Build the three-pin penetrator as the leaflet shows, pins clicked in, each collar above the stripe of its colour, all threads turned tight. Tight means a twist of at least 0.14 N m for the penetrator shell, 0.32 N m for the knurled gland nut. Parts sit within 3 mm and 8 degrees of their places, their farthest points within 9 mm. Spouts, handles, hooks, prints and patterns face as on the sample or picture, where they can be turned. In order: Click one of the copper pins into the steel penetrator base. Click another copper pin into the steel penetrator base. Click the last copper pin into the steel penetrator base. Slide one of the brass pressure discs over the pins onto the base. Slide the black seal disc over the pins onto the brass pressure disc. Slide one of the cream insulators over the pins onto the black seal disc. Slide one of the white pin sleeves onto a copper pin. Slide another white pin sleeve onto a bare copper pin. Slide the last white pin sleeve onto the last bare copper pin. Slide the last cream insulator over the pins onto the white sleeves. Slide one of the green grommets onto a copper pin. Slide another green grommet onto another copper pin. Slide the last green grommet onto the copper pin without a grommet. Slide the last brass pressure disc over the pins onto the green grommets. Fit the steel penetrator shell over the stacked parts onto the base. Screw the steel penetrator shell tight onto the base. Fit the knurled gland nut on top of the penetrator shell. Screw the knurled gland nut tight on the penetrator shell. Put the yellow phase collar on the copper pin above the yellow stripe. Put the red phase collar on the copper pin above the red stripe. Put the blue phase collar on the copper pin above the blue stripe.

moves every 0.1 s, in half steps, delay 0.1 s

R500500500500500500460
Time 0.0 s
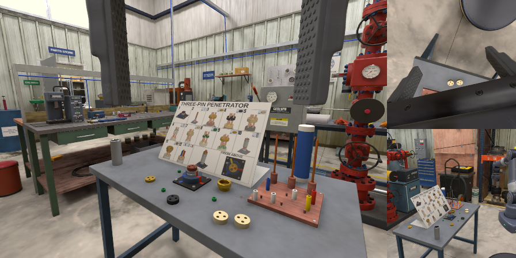C510 R502503280500600500400500505110e425409281

R498478501500500500460
R498446501500500500460
R498418501499500498460
R498402501500500500460
R498404501500500500460
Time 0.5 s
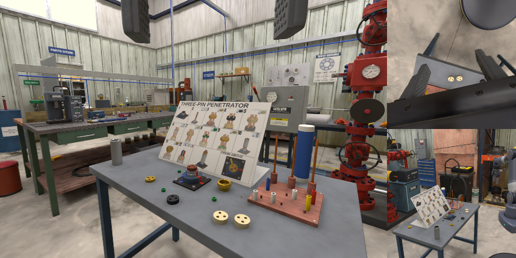C510 R502490280500600500400500505074e421408281

R500420500500500500460
R500450500500500500460
R500478500500500500467
hold
hold
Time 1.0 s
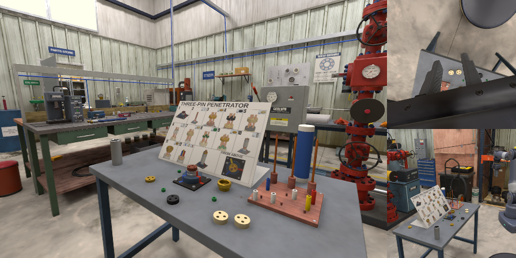C510 R502475280500600500400500505029e418408281

hold
hold
B503499496
B510497485
B518495472
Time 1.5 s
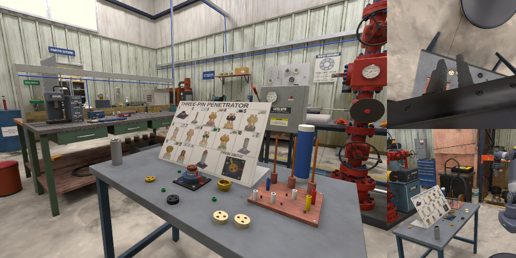C510 R503475279500600500400500506019e418408282

B527492460
B534489449
B540487440
B544486432
B547485428
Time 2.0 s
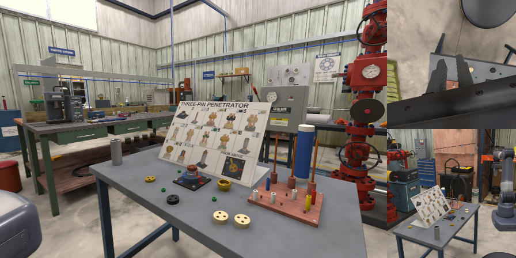C510 R510475277500600500403500524019e427408294

B548484426
B548483426
B546484429
B543486433
B539488440
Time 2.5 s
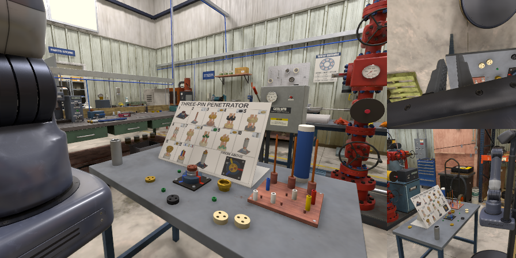C510 R521475271500600500413500550019e445408310

B533490450
B525492463
B517495474
B508498487
hold
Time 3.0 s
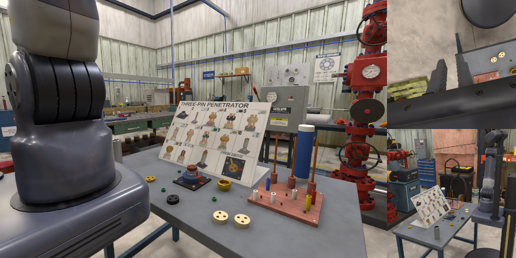C510 R526475267500600500422500563019e458408317

hold
hold
hold
hold
R500506500
R500518500e500518500
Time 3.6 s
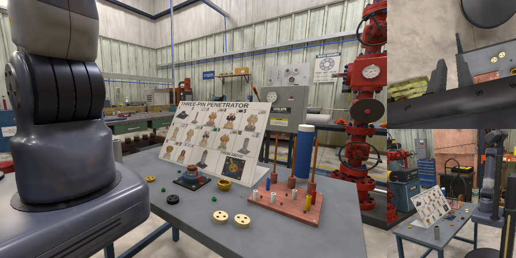C510 R526475267500600500422500563019e458408317

R500534500e500536500
R499544503e500544500
R499550503e500542500
R500546500e500542500
R500540500e500542500
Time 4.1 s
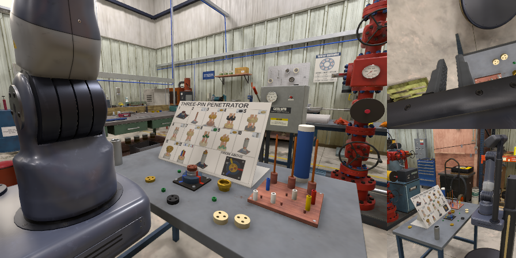C510 R526485267500600500422500563019e458416317

R498542501e500542500
R499542503e500540500
R501538502e500540500
R500532500e500542500
R500518500e498534501
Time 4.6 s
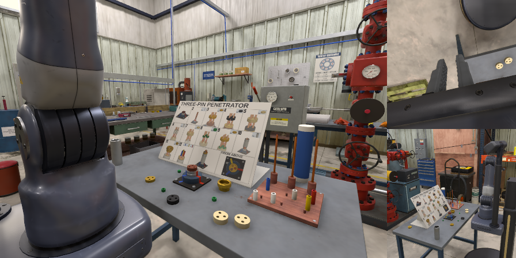C510 R526496267500600500422500563019e458427317

hold
hold
hold
hold
hold
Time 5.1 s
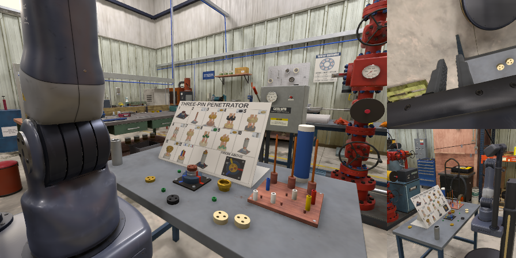C510 R526499267500600500422500563019e458432317

R509506532
R521510566
R530510589500502500500
R533512596
R535516602
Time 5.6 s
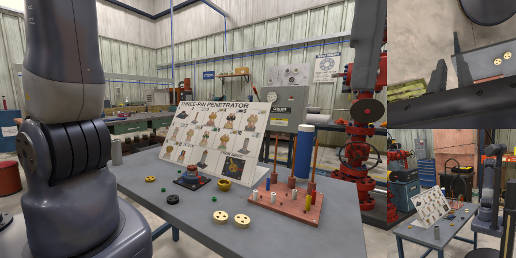C510 R531501281500600500423500563019e457431320

R535516602502502499500
R536514604
R536514604
R536516604500502500500
R534518600
